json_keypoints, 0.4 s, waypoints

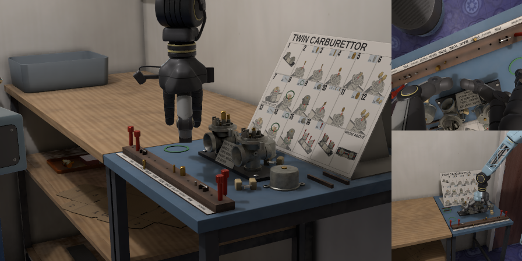R 633 129 880, 0 0 -100, 58 82 1, 13, tips 0 -19 158, 30 124 157, 0 17 160, -30 118 163. Base. Camera -172 -953 1232, 59 77 -24, 79 -62 -3
{"arm": {"points": [632.0, 128.5, 1000.1, 623.0, 115.5, 880.0, 642.0, 142.5, 880.2], "thumb": [0.0, -19.4, 158.1], "index": [30.3, 124.3, 156.8], "middle": [0.0, 16.9, 160.1], "ring": [-30.3, 118.0, 162.8]}, "base": [0.0, 0.0, 0.000]}

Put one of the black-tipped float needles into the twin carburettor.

{"arm": {"points": [593.4, 118.1, 971.8, 582.8, 105.3, 851.8, 604.7, 130.5, 851.9], "thumb": [0.0, -19.3, 158.1], "index": [30.3, 124.2, 156.9], "middle": [0.0, 17.4, 159.6], "ring": [-30.3, 121.0, 159.8]}, "base": [-0.7, 0.0, 0.000]}
